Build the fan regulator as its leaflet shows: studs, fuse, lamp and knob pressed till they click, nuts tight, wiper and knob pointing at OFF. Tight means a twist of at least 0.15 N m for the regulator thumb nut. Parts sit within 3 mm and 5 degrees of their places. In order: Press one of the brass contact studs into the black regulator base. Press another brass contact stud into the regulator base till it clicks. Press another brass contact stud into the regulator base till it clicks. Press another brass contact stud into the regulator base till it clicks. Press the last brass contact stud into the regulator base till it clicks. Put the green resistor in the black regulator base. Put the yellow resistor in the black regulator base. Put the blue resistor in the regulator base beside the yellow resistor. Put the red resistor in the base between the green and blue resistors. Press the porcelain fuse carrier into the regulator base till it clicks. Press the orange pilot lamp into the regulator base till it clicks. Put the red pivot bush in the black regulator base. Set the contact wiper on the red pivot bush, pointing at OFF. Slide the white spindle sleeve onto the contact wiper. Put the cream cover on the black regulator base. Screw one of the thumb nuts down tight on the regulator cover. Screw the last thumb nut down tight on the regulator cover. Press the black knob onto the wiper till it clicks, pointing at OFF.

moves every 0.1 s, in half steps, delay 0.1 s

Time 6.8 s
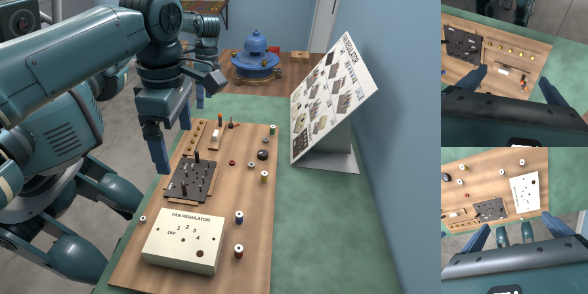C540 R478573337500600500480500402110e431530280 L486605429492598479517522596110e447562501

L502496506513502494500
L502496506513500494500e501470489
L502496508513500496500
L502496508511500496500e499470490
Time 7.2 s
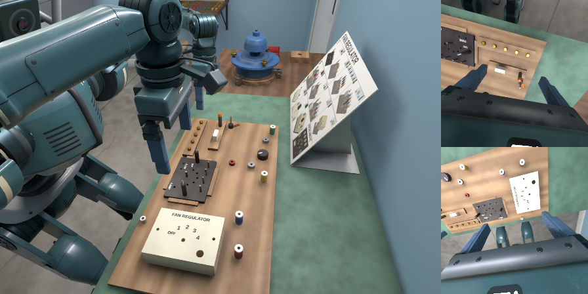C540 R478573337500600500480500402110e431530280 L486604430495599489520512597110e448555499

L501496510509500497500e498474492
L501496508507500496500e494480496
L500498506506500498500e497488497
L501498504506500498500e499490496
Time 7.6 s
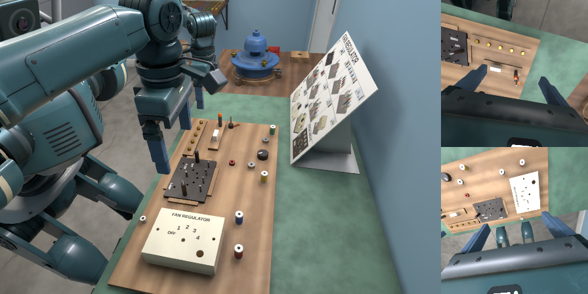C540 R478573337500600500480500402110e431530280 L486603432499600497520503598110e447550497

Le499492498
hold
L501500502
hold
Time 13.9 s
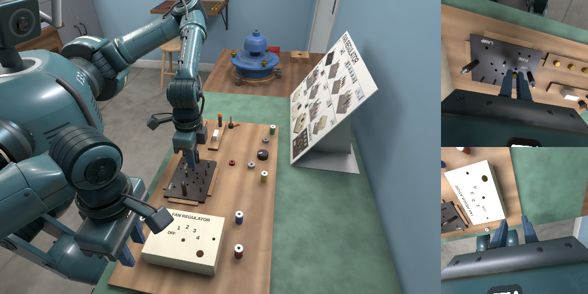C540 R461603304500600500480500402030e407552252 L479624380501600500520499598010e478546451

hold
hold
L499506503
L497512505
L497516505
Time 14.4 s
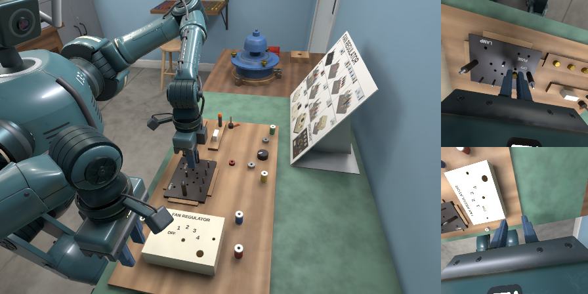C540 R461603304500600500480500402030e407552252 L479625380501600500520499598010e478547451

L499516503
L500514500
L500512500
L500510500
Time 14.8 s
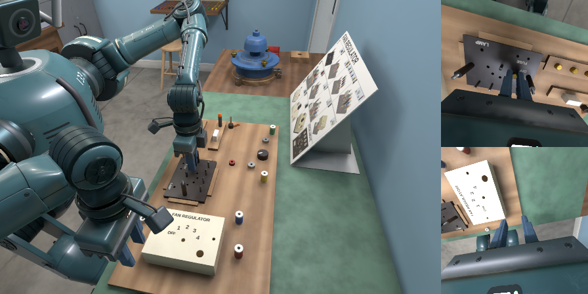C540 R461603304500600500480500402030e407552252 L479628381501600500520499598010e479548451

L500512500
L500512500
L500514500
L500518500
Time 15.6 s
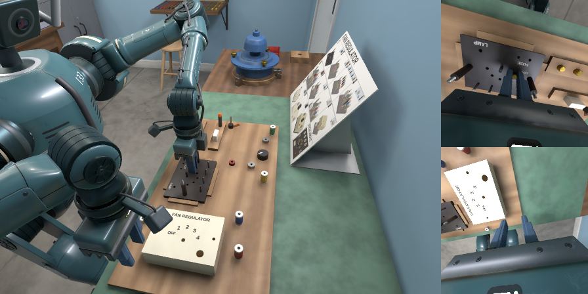C540 R460603304500600500480500402030e407552252 L479631380501600500520499598011e480549451

L499504503
L501498502
L500496500
L500494500
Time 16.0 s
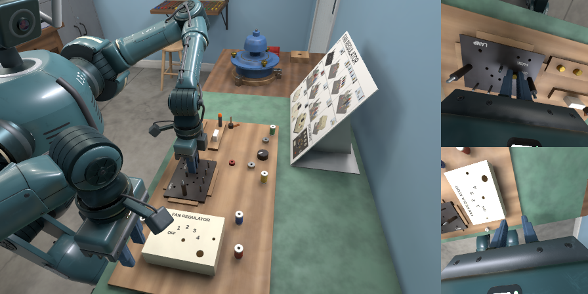C540 R461603304500600500480500402030e407552252 L479630381501600501520499598010e480550451

hold
hold
hold
L500502500
L500502500500500500510
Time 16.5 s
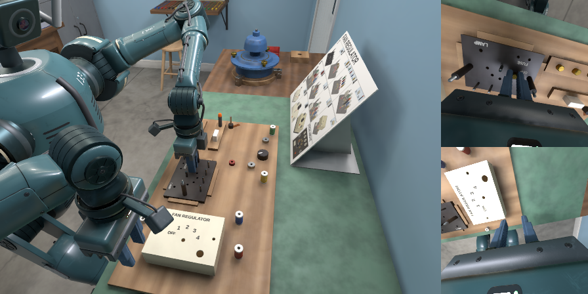C540 R461603304500600500480500402030e407552252 L479630381501600500520499598010e480549451

L500502500500500500507
hold
hold
L500498500
L500486500
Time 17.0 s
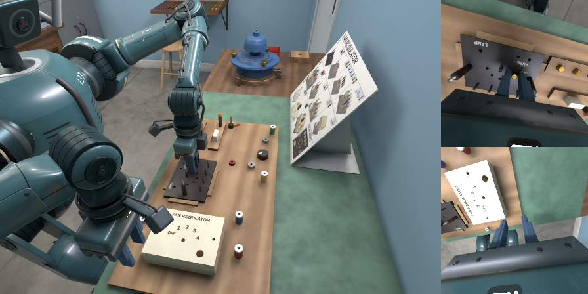C540 R461603304500600500480500402030e407552252 L479630381501600500520499598017e480550451

L500476500e493484504
L500480500e493484504
hold
hold
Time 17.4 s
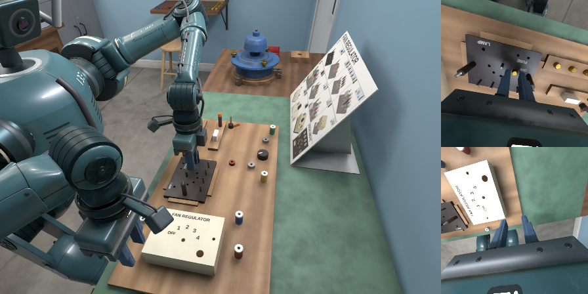C540 R461603304500600500480500402030e407552252 L479627381501600500520500598017e479547451

hold
L500500500500500500483
hold
hold
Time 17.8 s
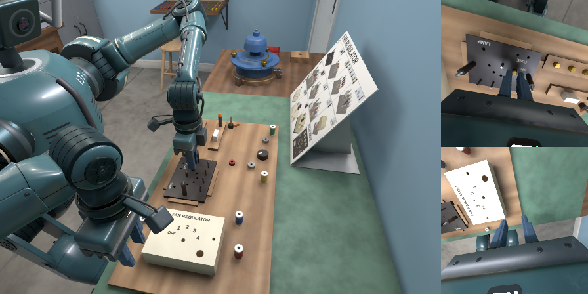C540 R461603304500600500480500402030e407552252 L479626381501600500520500598008e478547451

hold
L500504500
L500508500
L498512501
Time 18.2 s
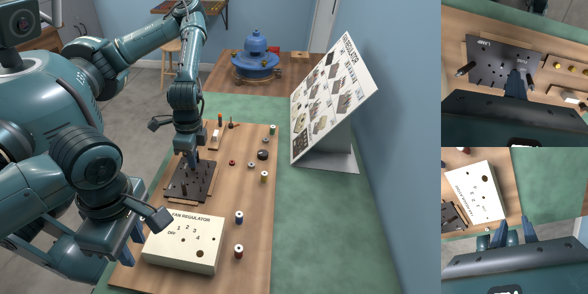C540 R461603304500600500480500402030e407552252 L479627381501600500520500598000e479547451

L498514501
L500516500
L500524500
L500530500
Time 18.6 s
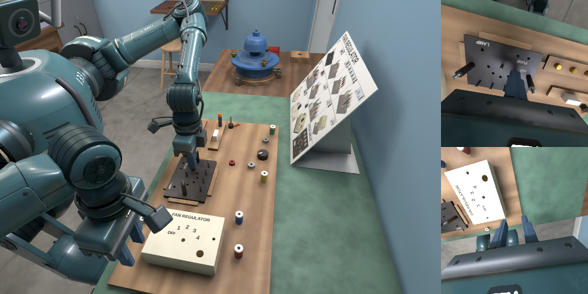C540 R460603304500600500480500402030e407552252 L479628381501600500520500598000e479548451

L500536500
L500538500
L500542500
L500534500
L500518500
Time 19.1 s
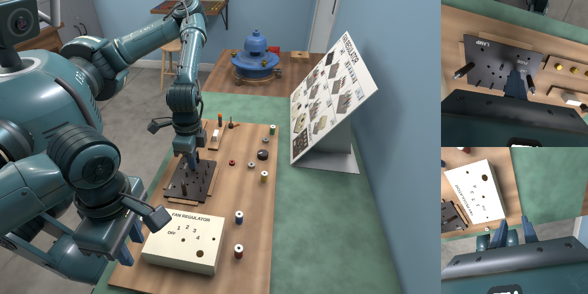C540 R460603304500600500480500402030e407552252 L479628381502600500519500598000e479548451

L500506500
L500496500
L500492500
hold
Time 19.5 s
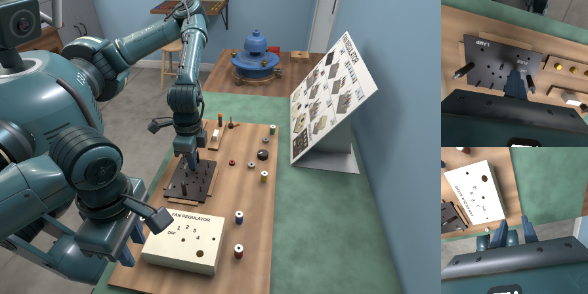C540 R461603304500600500480500402030e407553252 L479628381501600501520499598000e479548451

hold
hold
L500496500
L500490500
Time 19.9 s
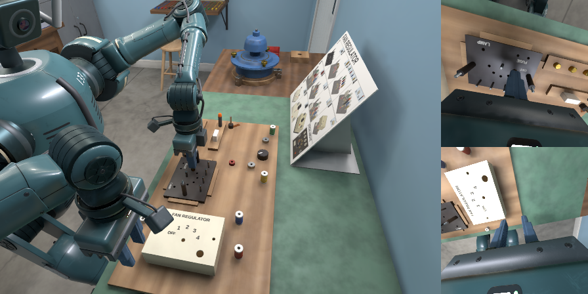C540 R461603304500600500480500402030e407552252 L479627381501600500520500598000e479548452

L500476500
L500460500500500500526e489478506
L502436499e482466510
L501418504500502500500
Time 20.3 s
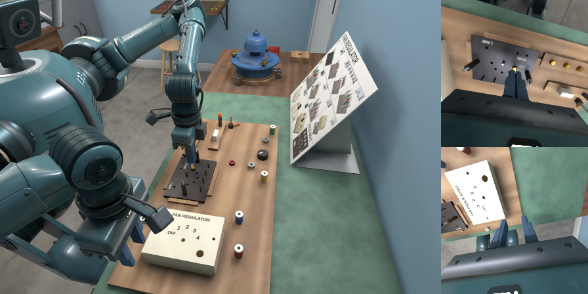C540 R461603304500600500480500402030e407552252 L479620381501600500520500598006e478546452

L501420523500510500500
L501438548500518500500
L502474577500528500500
L502508596500536500500e470528594
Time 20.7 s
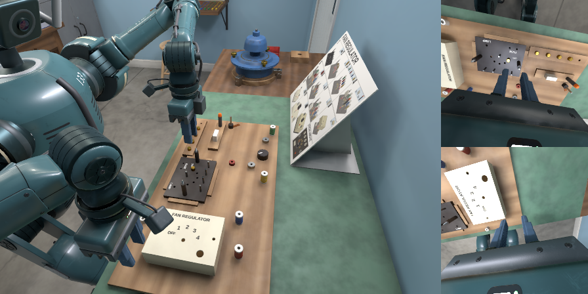C540 R461603304500600500480500402030e407552252 L479605388501600500529500596026e473540460

L503530604500538500500e463540599
L502536602500536500500e457546594
L501542601502534499500
L502546596502534499500
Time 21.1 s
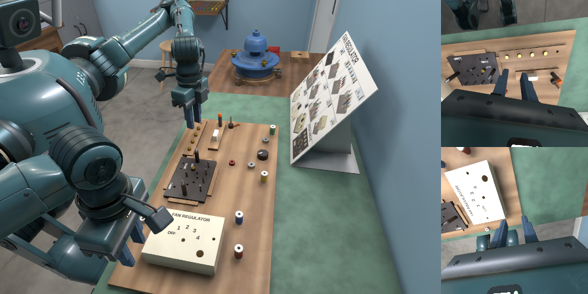C540 R461603304500600500480500402030e407552252 L479611409500600499554501584026e465548481

L501552586502534499500
L501552573502530499500
L501546548502518499500
L500538525502508499500
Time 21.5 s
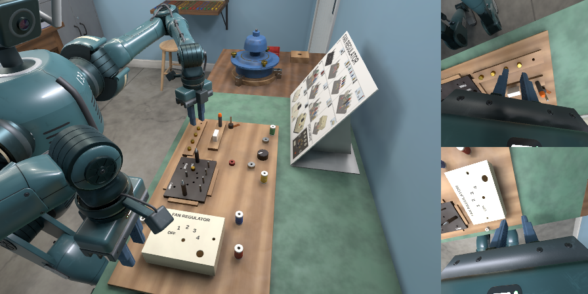C540 R461603304500600500480500402030e407552252 L479622427500600499571501570026e454561496

L499522509
hold
L502500499500500500500
hold
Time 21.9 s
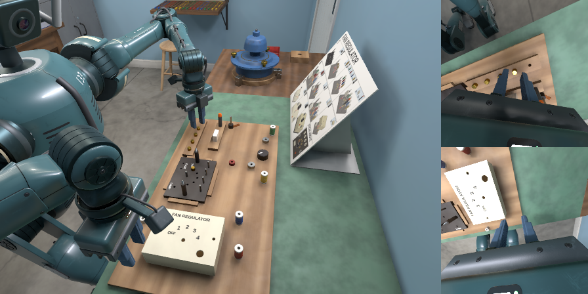C540 R461603304500600500480500402030e407552252 L479626429500600500573500569026e452564498

hold
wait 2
L500508500
L500516500
L500520500
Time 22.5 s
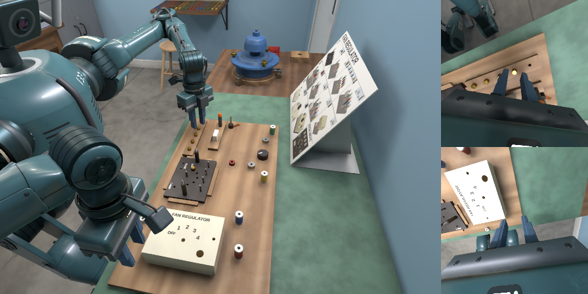C540 R461603304500600500480500402030e407552252 L479626428500600500573500569026e452564498

L500518500
L500512500
L500504500
hold
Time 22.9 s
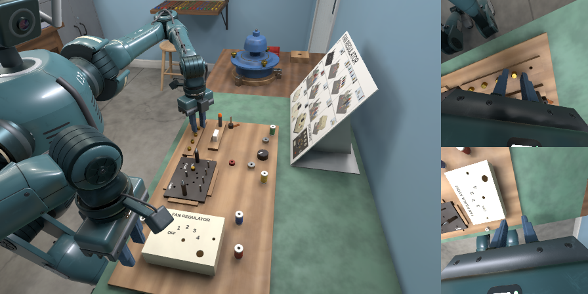C540 R461603304500600500480500402030e407552252 L479630429500600500573500568026e452565498

L500498500500500500474
hold
L500500500
hold
hold
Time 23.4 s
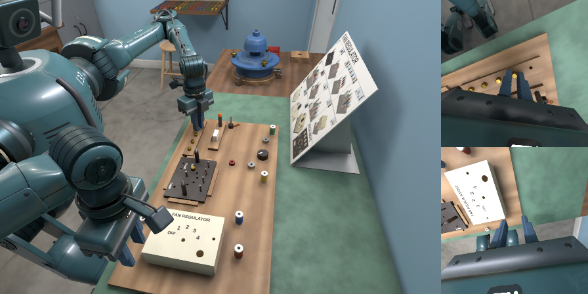C540 R461603304500600500480500402030e407552252 L479630429500600500573500568011e452565498

hold
L500498500
L500486500
L501468497e497484499
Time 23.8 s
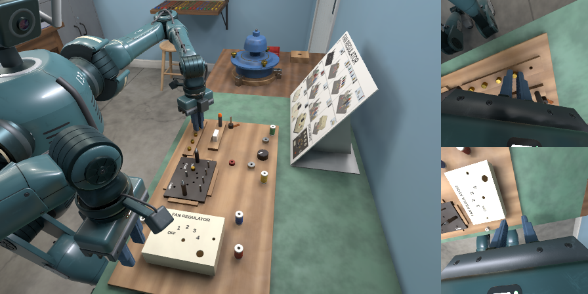C540 R461603304500600500480500402030e407552252 L479630429500600500573500568010e452565498

L501450485e507474489
L502440468e520464477
L502444441
L503452419
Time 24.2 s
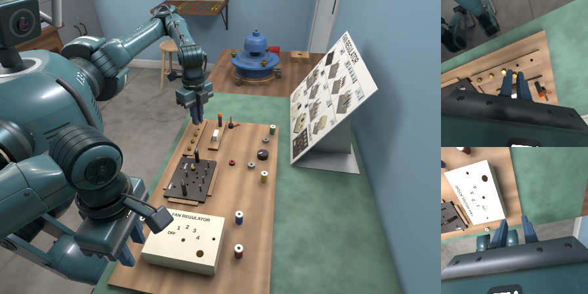C540 R461603304500600500480500402030e407552252 L479622426500600500573500568010e454560496

L504462404499500503500
L505468399
L503478400e550460410
L503488400e545466405
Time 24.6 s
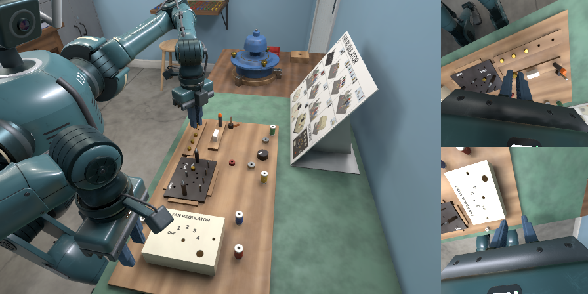C540 R461603304500600500480500402030e407552252 L480611406499600500573500569010e466550479

L505506399e542480404
L504524404e538496405
L502544423
L501558447
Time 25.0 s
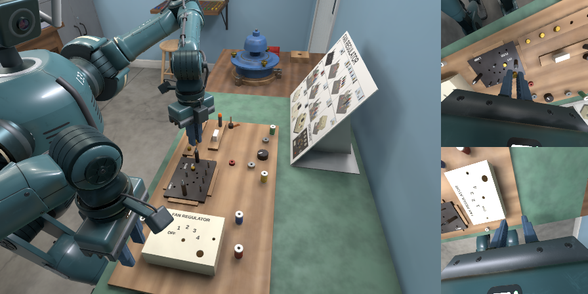C540 R461603304500600500480500402030e407552252 L481612385500600500573500569010e476545459

L501556472
L501544489
L499524498
L500508500
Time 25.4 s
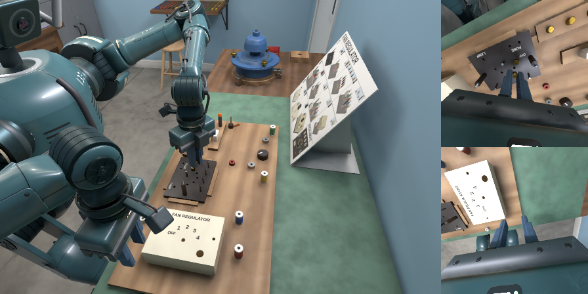C540 R461603304500600500480500402030e407552252 L482622377500600500573500569010e480550450

hold
L500500500
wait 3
L500506500
L500514500
L499518498
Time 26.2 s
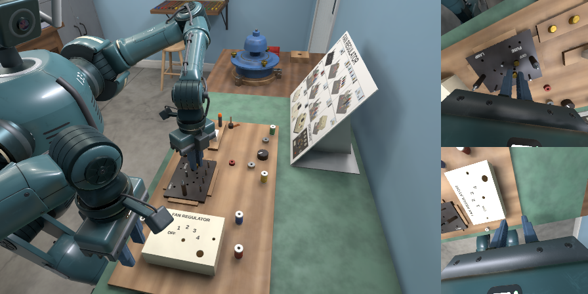C540 R461603304500600500480500402030e407552252 L482624377500600500573500569010e480551450

L499516498
L500512500
L501512502
L500512500
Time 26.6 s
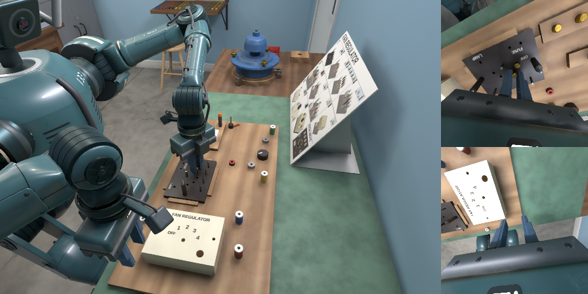C540 R461603304500600500480500402030e407552252 L482628377500600500573500569010e481553449

L500512500e500498500
L500512500
L500514500
R502500499 L500518500
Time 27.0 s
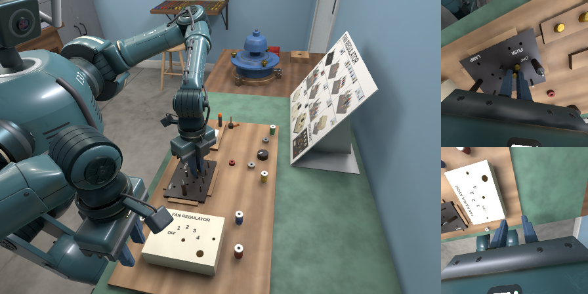C540 R461603304500600500480500402030e407552252 L482630377500600500573500569010e481553449

L500522500
L500524500
hold
L500516500
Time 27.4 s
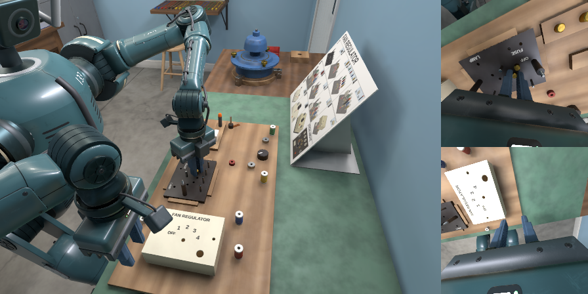C540 R460603304500600500480500402030e407552252 L482630377501600500573500569011e481553449

L500506500
L500500500
L500496500
hold
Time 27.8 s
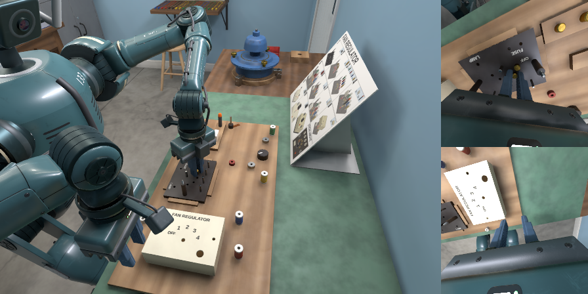C540 R461603304500600500480500402030e407552252 L482630377500600500573500569010e481553449

L500496500
hold
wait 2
L500500500500500500510
L500500500500500500508
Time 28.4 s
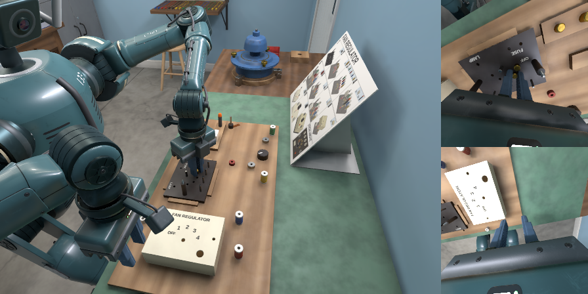C540 R461603304500600500480500402030e407552252 L482630377500600500573500569010e481553449

hold
hold
L500498500
L500482500
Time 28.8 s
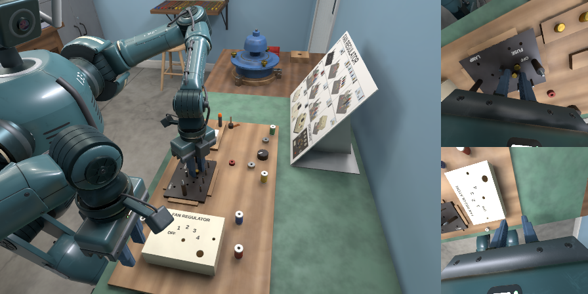C540 R461603304500600500480500402030e407552252 L482630377500600500573500569020e481553449

L501462502500500500506
L501438502
L500426506500502500500e482464516
L496440539500516500500e477474545
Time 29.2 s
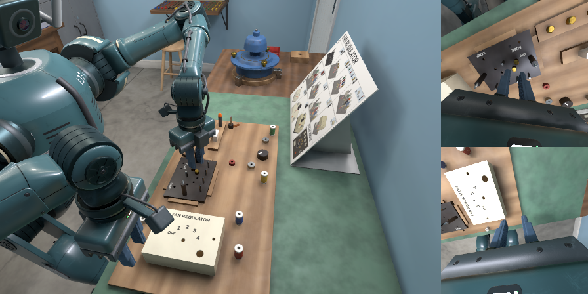C540 R461603304500600500480500402030e407552252 L482620377500600500573500569018e480550450

L493464576500532500500e474494580
L492490597500540500500e470514600
L492510604500540500500e464526602
L490524604500540500500e457534598
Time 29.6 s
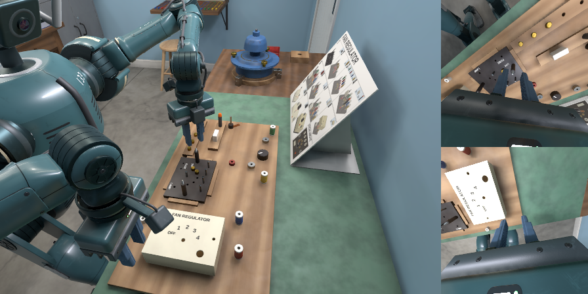C540 R461603304500600500480500402030e407552252 L480614393500600499587500550026e474548465

L491530602502540499500
L492534591502538499500
L491538576502534499500
L495536554502524499500
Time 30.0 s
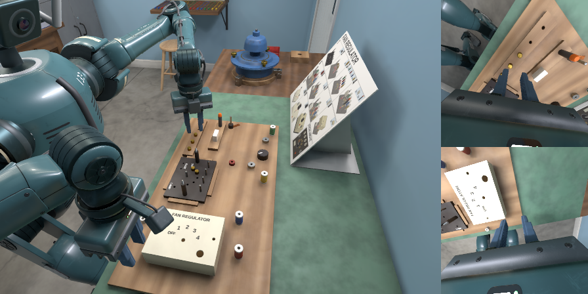C540 R461603304500600500480500402030e407552252 L478620414499600499597501523026e464556485

L497532530500512500500
L500518513500504500500
hold
L500500500
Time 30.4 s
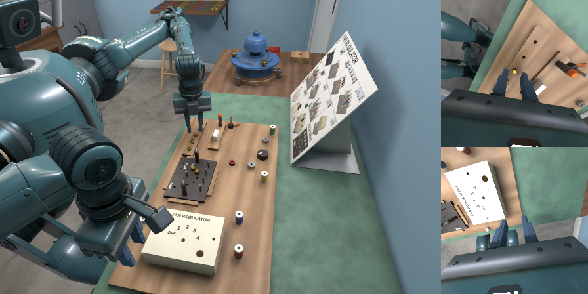C540 R461603304500600500480500402030e407552252 L477626420499600499599501515026e459562492

hold
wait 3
L500510500
L500518500500502500500
L499522498
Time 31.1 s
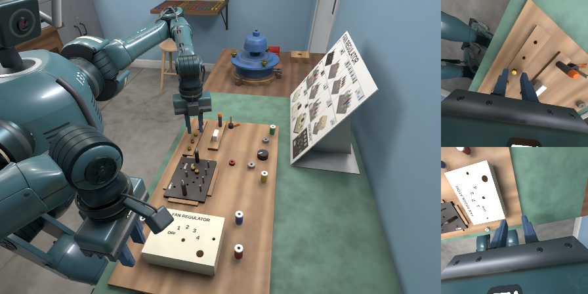C540 R461603304500600500480500402030e407552252 L477627420499600500599501515026e459562492

L499518498
L500512500
hold
hold
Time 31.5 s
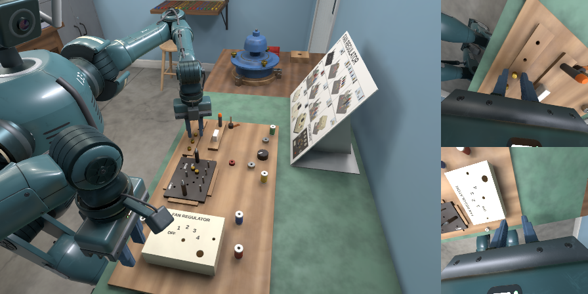C540 R461603304500600500480500402030e407552252 L477630420499600500599501514026e460563492

L500498500500500500474
hold
L500500500
hold
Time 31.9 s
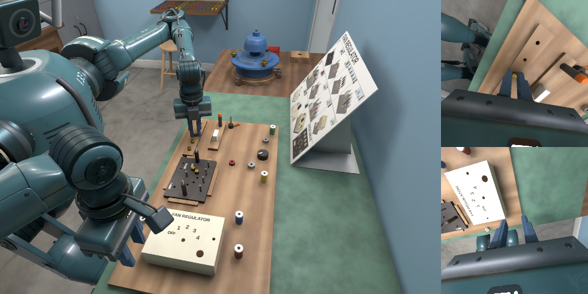C540 R461603304500600500480500402030e407552252 L477630420499600500599501514011e460563492

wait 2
L500498500
L500486500
L501470497
L501452491e499472492
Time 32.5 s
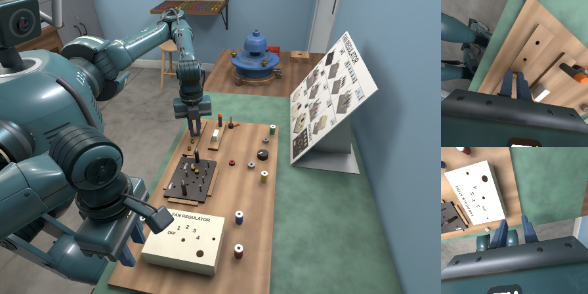C540 R461603304500600500480500402030e407552252 L477629420499600500599501514010e459563492

L503440478
L503440453
L505448427
L507464411
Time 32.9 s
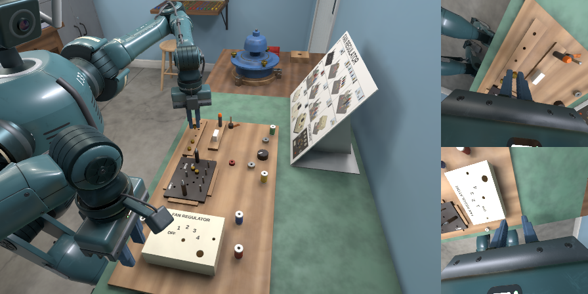C540 R461603304500600500480500402030e407552252 L478619416500600500599500514010e462556488

L509476405
L508490403e545472407
L507500401e539476407
L508512403
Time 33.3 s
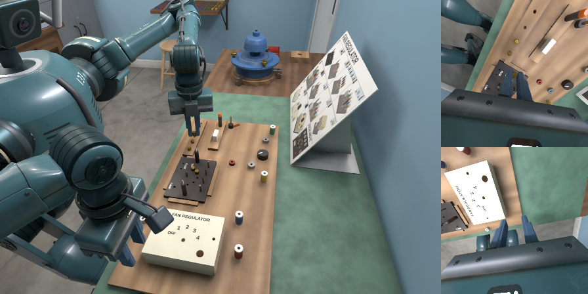C540 R461603304500600500480500402030e407552252 L480611395500600501599500514010e473549469

L508524409
L506540429
L505550450
L504546473
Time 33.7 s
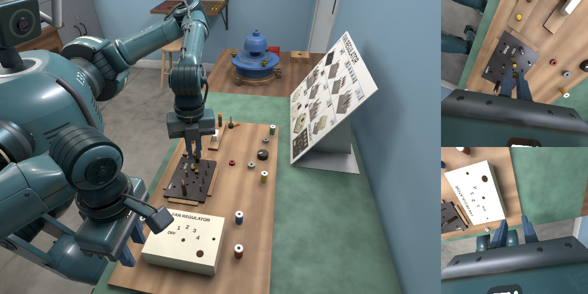C540 R461603304500600500480500402030e407552252 L481616376500600501599500514010e480549450

L501536491
L500520500
hold
hold
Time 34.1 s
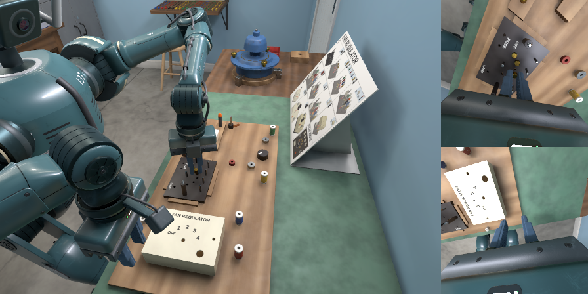C540 R461603304500600500480500402030e407552252 L482624372500600500599500514010e482553446

hold
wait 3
L500506500
L500512500e499498498
L500516500
